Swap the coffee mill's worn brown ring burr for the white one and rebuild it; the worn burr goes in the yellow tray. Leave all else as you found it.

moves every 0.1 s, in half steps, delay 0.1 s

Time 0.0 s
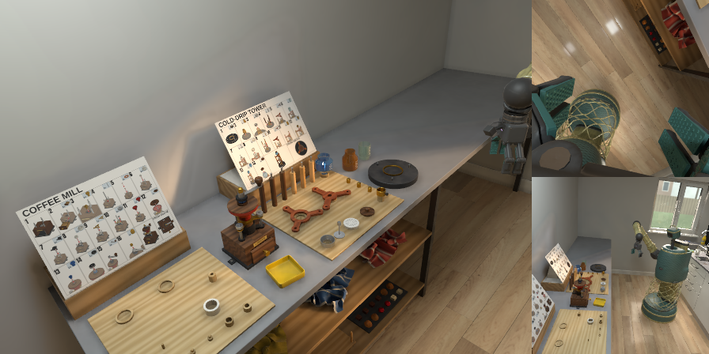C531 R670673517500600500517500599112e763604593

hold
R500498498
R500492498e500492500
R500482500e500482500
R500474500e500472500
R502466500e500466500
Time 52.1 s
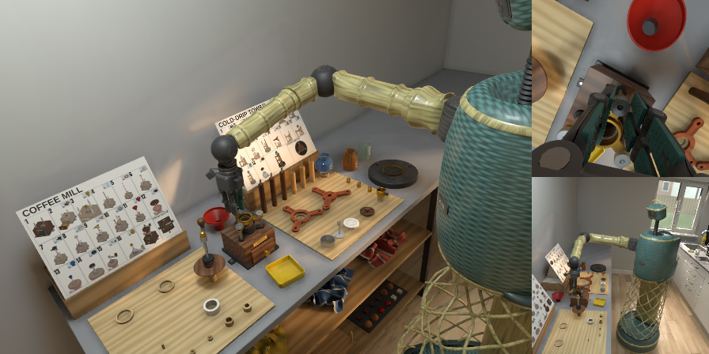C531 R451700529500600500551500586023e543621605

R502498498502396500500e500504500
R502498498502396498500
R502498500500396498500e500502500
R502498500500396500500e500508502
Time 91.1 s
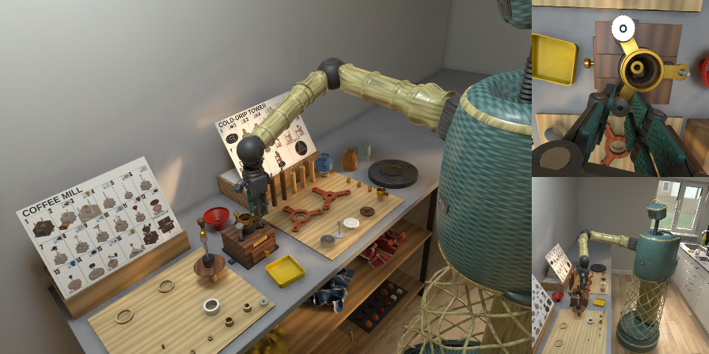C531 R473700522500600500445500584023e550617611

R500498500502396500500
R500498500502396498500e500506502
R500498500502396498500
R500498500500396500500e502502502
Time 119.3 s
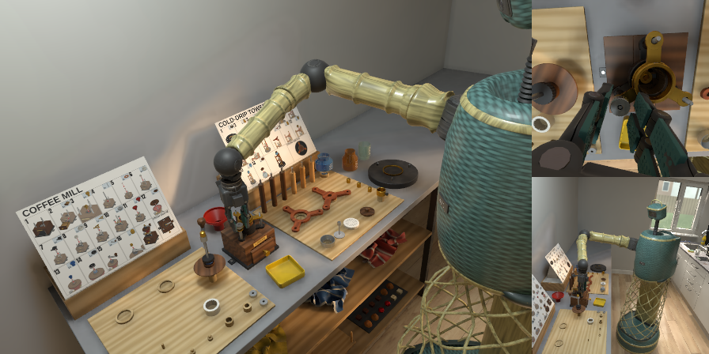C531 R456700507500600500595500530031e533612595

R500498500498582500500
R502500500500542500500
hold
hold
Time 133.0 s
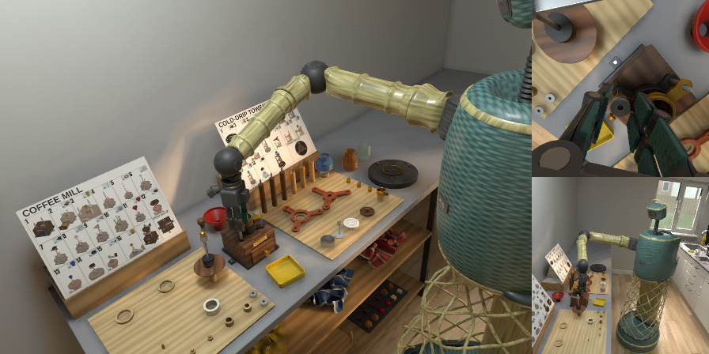C531 R456700507500600501540500592031e533613595

R500498498500602500500
R502500498500600500500e500500500
R500498498500602502500
R500500500500602502500e502496502
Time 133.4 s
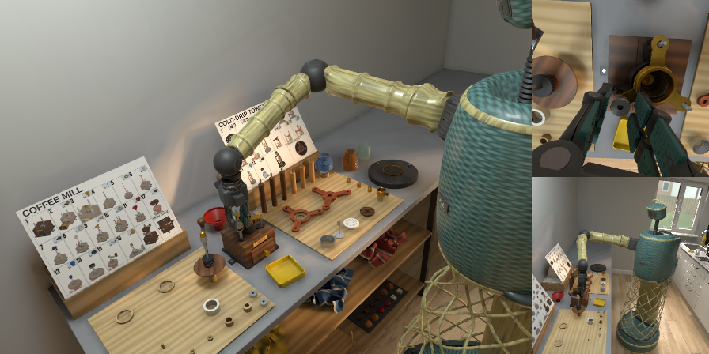C531 R456700507500600500592500539031e533612595

R500500500500582500500
R502500500500542500500
R500498498500512500500
hold
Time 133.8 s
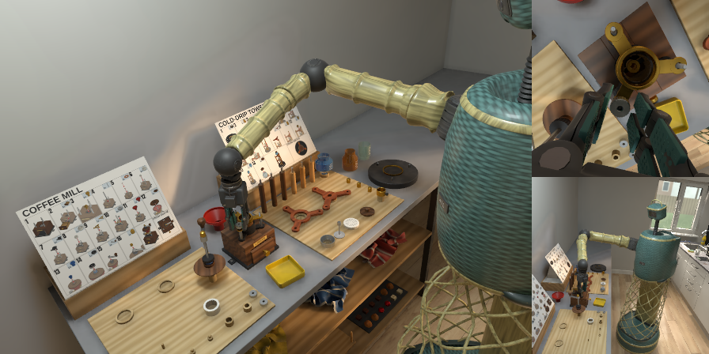C531 R456700507500600500599500484031e533611595

hold
R500500500500498500488
R502500500500492500500
R502498498500458500500e502506504
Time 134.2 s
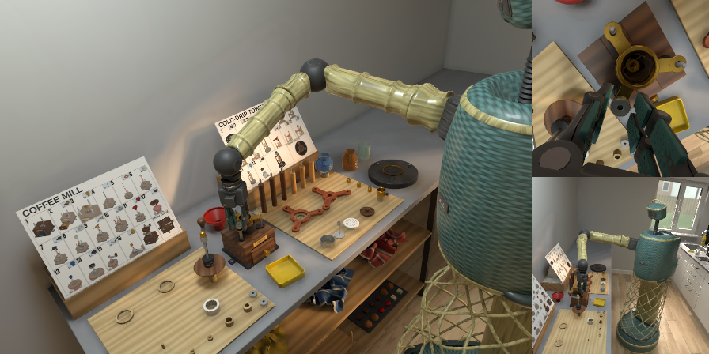C531 R456700507500600500599500483030e533611594

R502498498500418500500
R502498498500398500500e502506504
R502498498500396500495
R502498498500396498500e500508502
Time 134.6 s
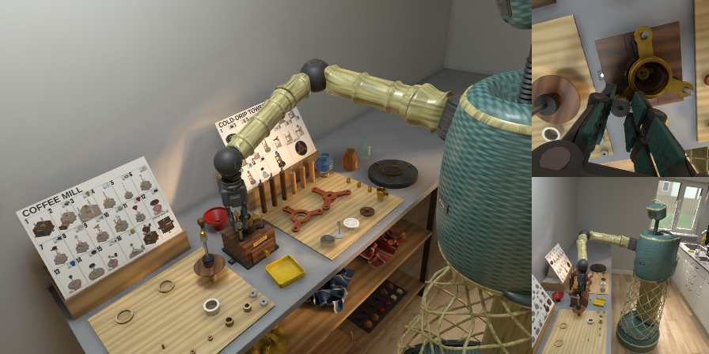C531 R456700507500600500594500533023e533612595

R502498498502396498500
R502498498502398500500e500508502
R502498498500398500500
R502498498500396498500e502508504
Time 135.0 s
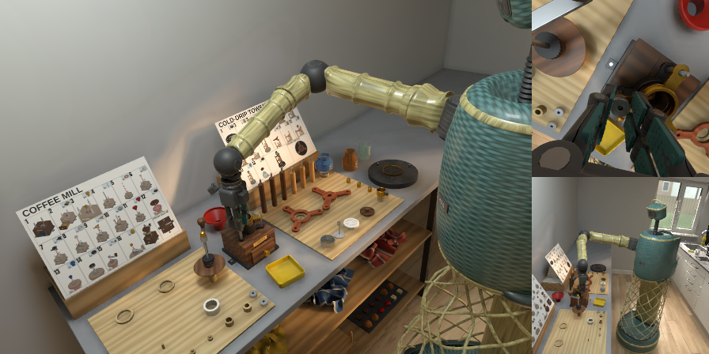C531 R456700507500600500545500589023e533613595

R502498498502396498500
R502498498502396500500e502506504
R502498498502396500500
R502498500502396500500e502506504
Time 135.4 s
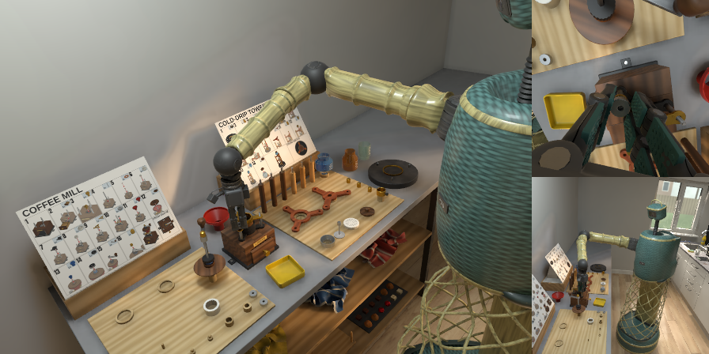C531 R456700507500600500470500595023e533614596

R502498500502396498500
R502498500502396498500e502506504
R502496500502396500500
R502496500500398500500e502508504
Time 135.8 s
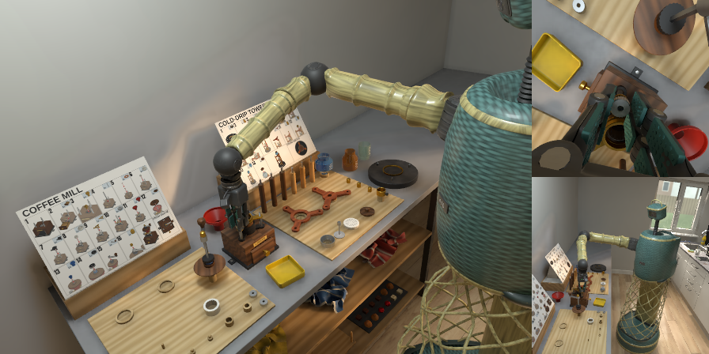C531 R456700507500600500411500546023e533615596

R502496500500398500500
R502496500502396500500e500502500
R502496500502396500500
R502496500502396500500e498504498
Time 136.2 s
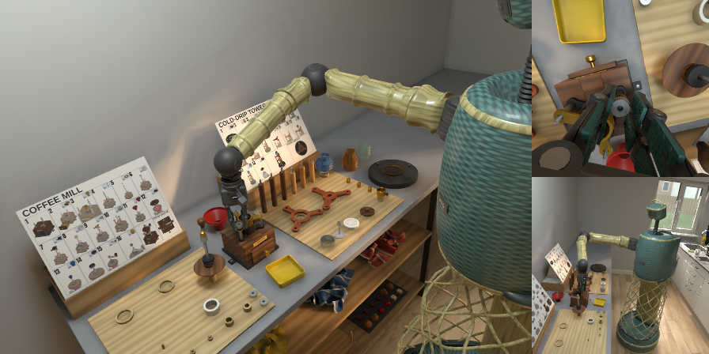C531 R456700507500600500404500471023e534616596

R500496500502396500500
R500496500500396498500e498506498
R500496498500396498500
R500500498500398500500e500504500
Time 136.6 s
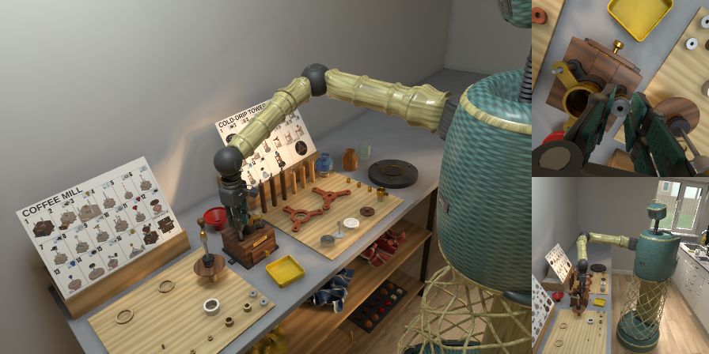C531 R456699507500600500452500413023e534616596

R500498500502396500500e502506504
R502498500502396500500
R502498498500416500500e500500500
R502500498500456500500
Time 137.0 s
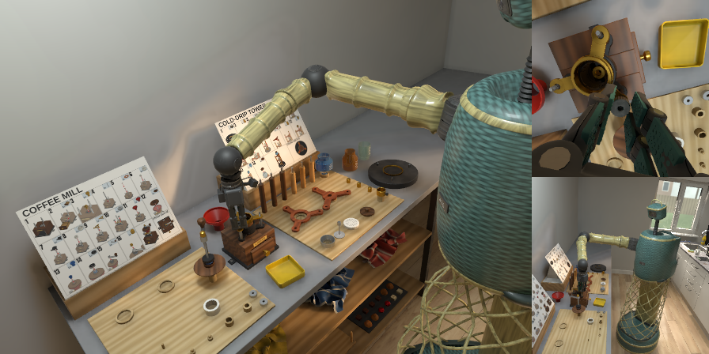C531 R456699507500600500527500404023e534617596

R500500500
hold
hold
R500482498500502500500
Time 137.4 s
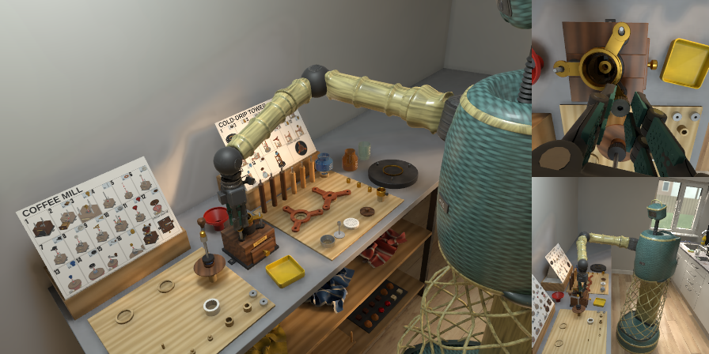C531 R456699507500600500545500411023e534617596

R501464494500508500500
R502460466500524500500e488486485
R501468432500542500500e468488461
R500482405500552500500e454488443
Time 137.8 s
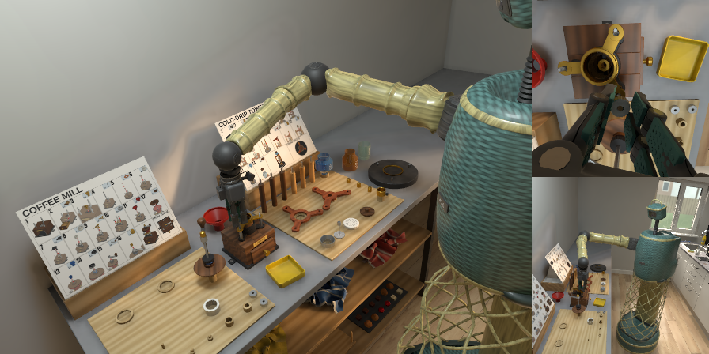C531 R457694504500600500537500407023e533615595

R499496392500554500500e449492433
R503520393500558500500e448502429
R502540401500566502500e453514433
R500570426498568502500e462530446
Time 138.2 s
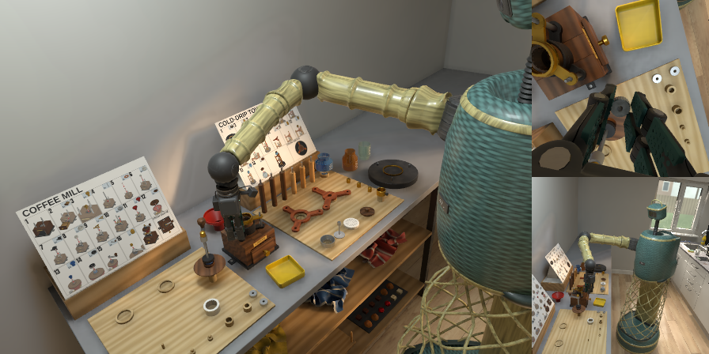C531 R457693483500600500497500400023e522613581

R499592452498564502500e471540459
R500606478498558500500e484550478
R499608494498554502500e488552483
R500600500498548502500e493552491
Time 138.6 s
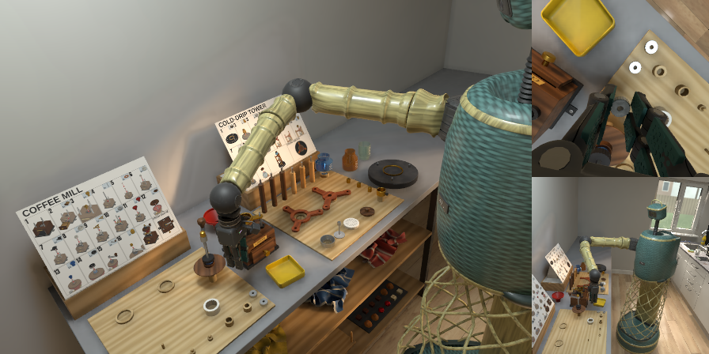C531 R456711471500600500452501412023e515621571

R500586502500540502500
R500560500500526502500
R502540500500514500500e500526498
R500526502
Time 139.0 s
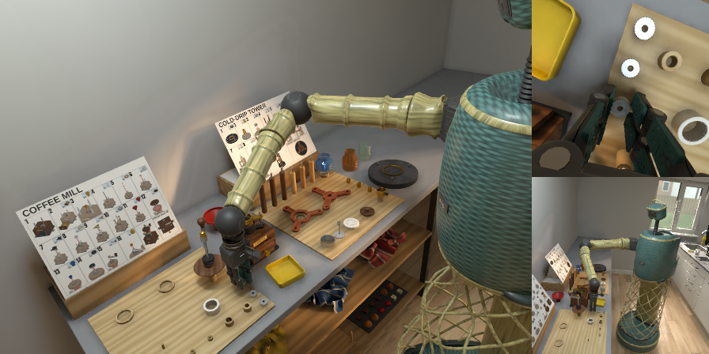C531 R456730471500600500428500430023e514630568

R500522502
hold
hold
hold
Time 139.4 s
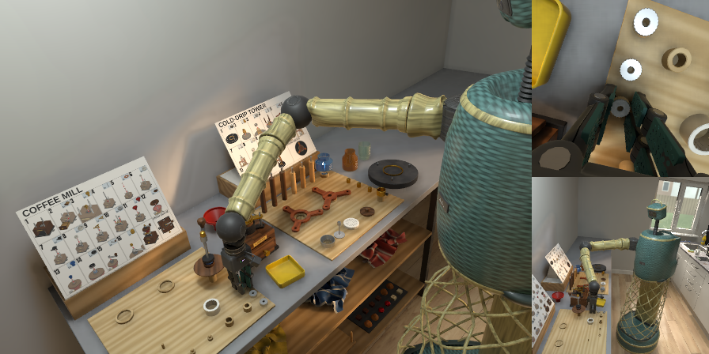C531 R456734471500600500427500432023e513633568

hold
R502502500
hold
R502504500
hold
hold
R500500500500500500500
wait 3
R500500500500500500539
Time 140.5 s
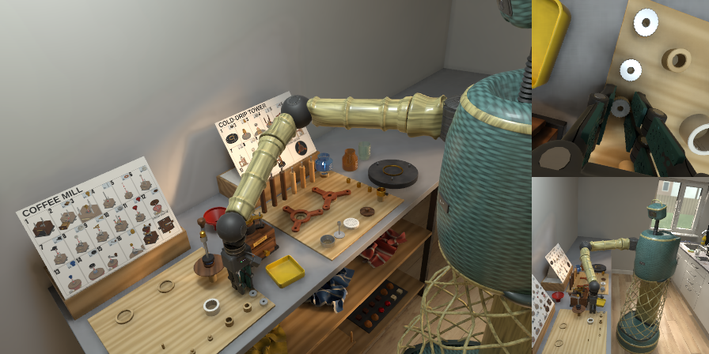C531 R456734471500600500427500432023e514633568

hold
hold
hold
hold
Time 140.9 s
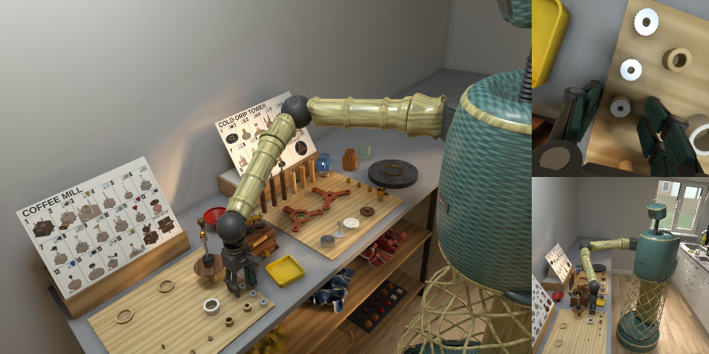C531 R456734471500600500427500432063e514633568

hold
R500494498
R502480500
R502460500500498500500
R500438500500494500500e505468512
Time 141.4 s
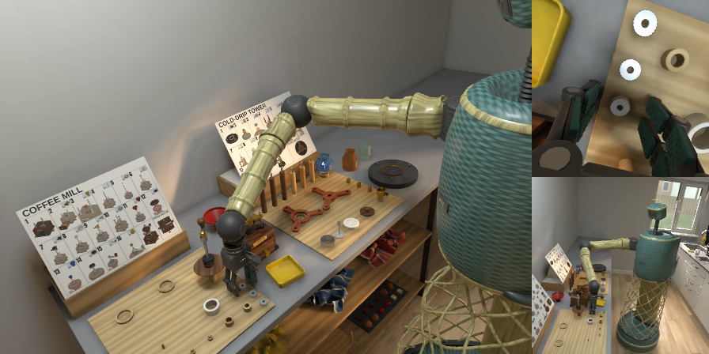C531 R457733471500600500427500432062e514632568

R502418500500488500500
R502402500500484500500e507452511
R500394502500480500500e509452513
R501392510500478498500e514456521
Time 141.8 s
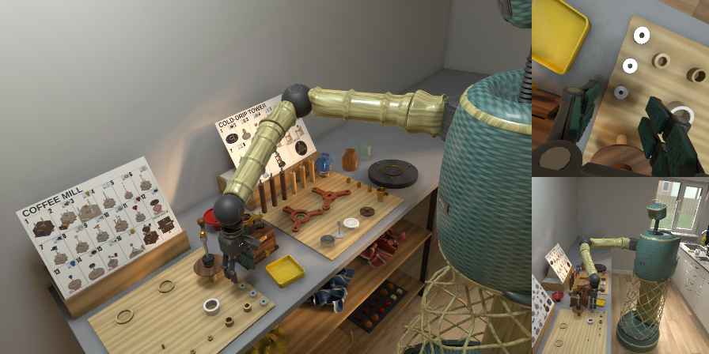C531 R457716472499600500432499426062e515623571

R501400530500478498500e521452530
R506422560502476500500e533466549
R509448584502476500500e545480566
R507472600500478498500e552488571
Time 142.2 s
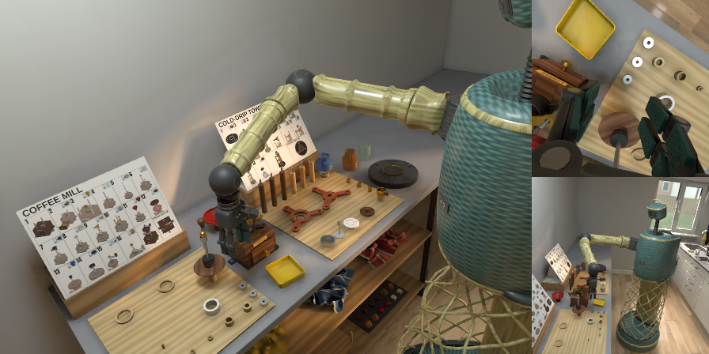C531 R457695478499600500446500416062e520613579

R507490606500480498500e556496572
R509500608500482500500e558504570
R509500606502482500500e557508566
R508500596502484498500e552510557
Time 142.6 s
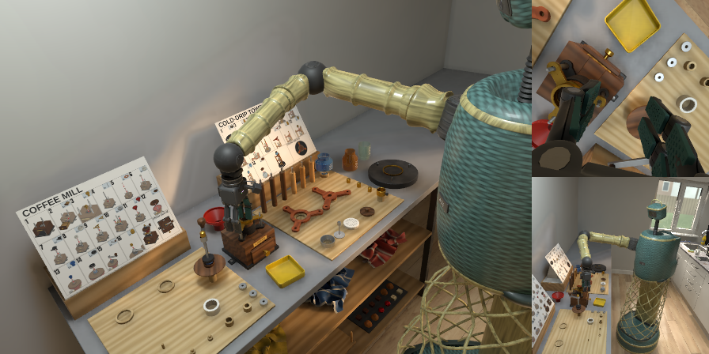C531 R459692501499600499460499409062e532612594

R506500576500486498500
R504500552500490500500
R503498530502494500500
R501498512
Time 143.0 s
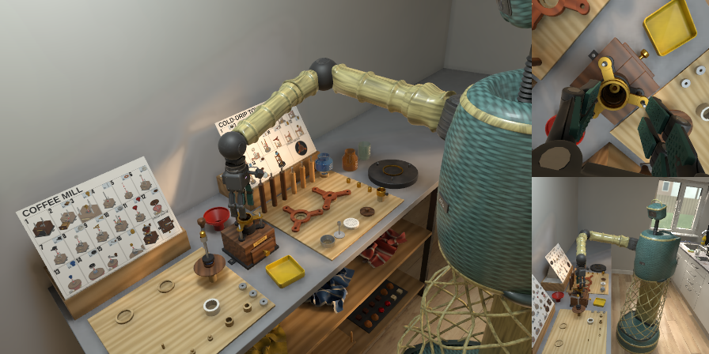C531 R460692518500600499469499405062e542614604

hold
hold
hold
R500514500500500500497
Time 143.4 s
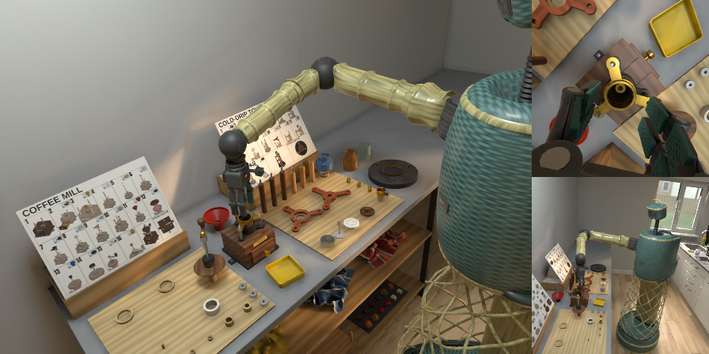C531 R460692519500600500470500404062e543613605

R500530500
R500540498e496518498
R500540498e494522497
R502534500e498518500
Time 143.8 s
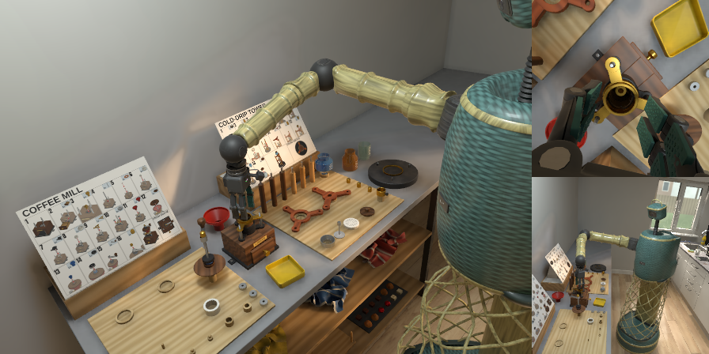C531 R460697519500600500470500404059e542615605

R502524500
hold
R500502498
hold
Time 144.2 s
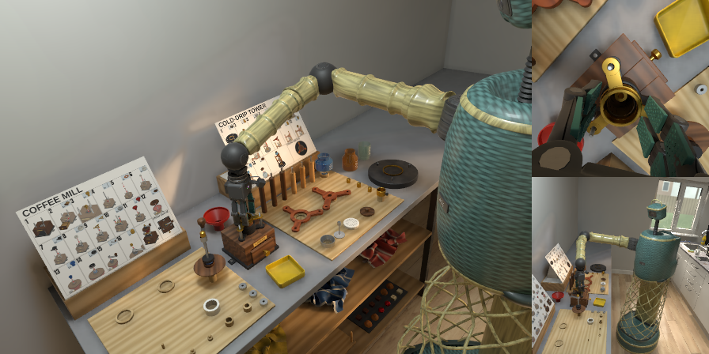C531 R460703520500600500470500404059e542618604

hold
R502500500500500500486
hold
R500498498
R500498498
